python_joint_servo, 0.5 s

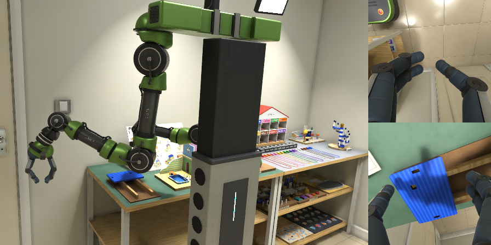R joints -32 20 73 -30 -68 -128, 579 28 105, -2 0 -100, -96 26 2, 114, tips 0 -66 146, 12 64 147, -12 66 147. L joints 53 -1 118 -17 -81 -155, 306 571 208, 0 0 -100, 17 99 0, 18, tips 0 18 146, 12 -17 147, -12 -17 147. Torso joints 744. Base. Camera -938 772 680, 81 -56 -19, -56 -83 5
right.servo_j([-0.551, 0.353, 1.279, -0.521, -1.182, -2.239])
right.gripper.move(0.114)
right.move_thumb(0.000, -0.066, 0.146)
right.move_index(0.012, 0.064, 0.147)
right.move_middle(-0.012, 0.066, 0.147)
left.servo_j([0.921, -0.025, 2.068, -0.305, -1.410, -2.714])
left.gripper.move(0.018)
left.move_thumb(0.000, 0.018, 0.146)
left.move_index(0.012, -0.017, 0.147)
left.move_middle(-0.012, -0.017, 0.147)
torso.move(0.744)
base.move(0.000, 0.000, 0.000)

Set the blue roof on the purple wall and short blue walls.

right.servo_j([-0.605, 0.515, 0.899, -0.503, -0.878, -2.310])
right.gripper.move(0.126)
right.move_thumb(0.000, -0.075, 0.145)
right.move_index(0.012, 0.074, 0.146)
right.move_middle(-0.012, 0.074, 0.146)
left.servo_j([0.921, -0.027, 2.070, -0.304, -1.411, -2.714])
